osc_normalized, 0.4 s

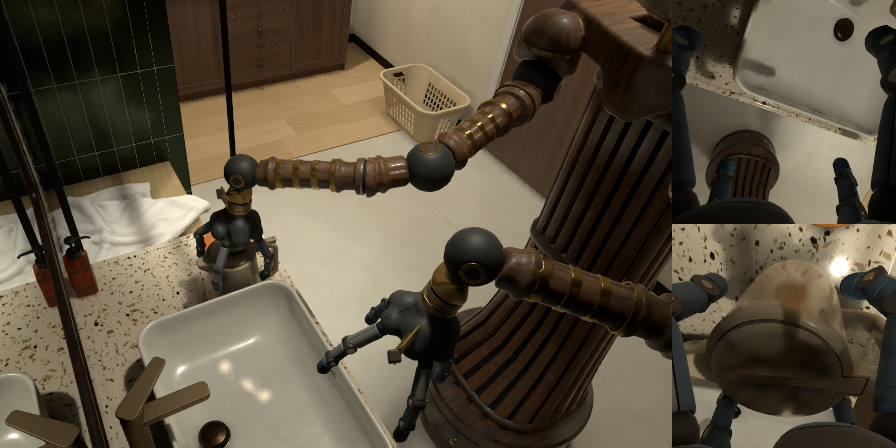R 901 -327 127, 14 0 -99, -70 71 -10, 150, tips 0 -85 179, 85 0 179, 0 85 179, -85 0 179. L 833 234 377, 30 -11 -95, 89 -32 32, 195, tips 0 110 179, 110 0 179, 0 -110 179, -110 0 179. Camera 1207 619 1188, -40 -62 -68, -87 48 7

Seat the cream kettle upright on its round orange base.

[0.000, -0.001, 0.000, 0.000, 0.000, 0.000, -0.32, 0.000, 0.075, 0.000, -0.077, 0.000, 0.000, 0.000, -0.067, 0.000, 0.067, 0.000, 0.000, 0.000, 0.000, 0.000, 0.000, 0.000, 0.000, -1.00, 0.000, 0.000, 0.000, 0.000, 0.000, 0.000, 0.000, 0.000, 0.000, 0.000, 0.000, 0.000]
